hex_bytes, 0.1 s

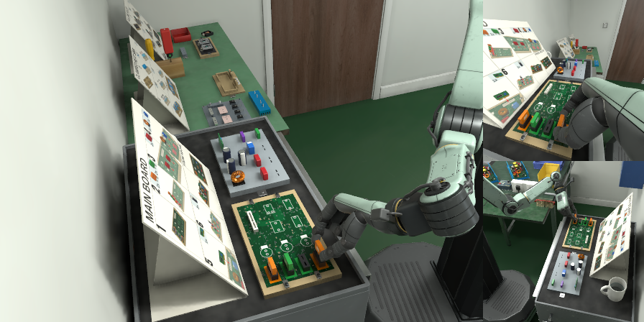R 110 661 560, -58 80 -13, -24 -2 97, 12, tips 20 34 148, 21 77 150, 9 54 76, -14 52 67. Camera 710, -5 61 79, 100 8 0

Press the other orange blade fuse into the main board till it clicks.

800800800802803813FFF800800800800800800800800800800800800
